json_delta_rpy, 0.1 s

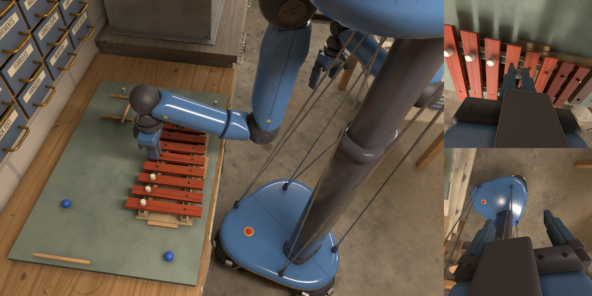R 195 -223 127, 0 0 -100, -7 -100 0, 94. L 273 455 123, 1 0 -100, 70 -71 1, 14. Base. Camera -307 695 930, 46 -41 -79, -62 -79 4

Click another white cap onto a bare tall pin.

{"left": {"position": {"x": -3.2, "y": 1.2, "z": -1.4}, "grip": 0.00}}
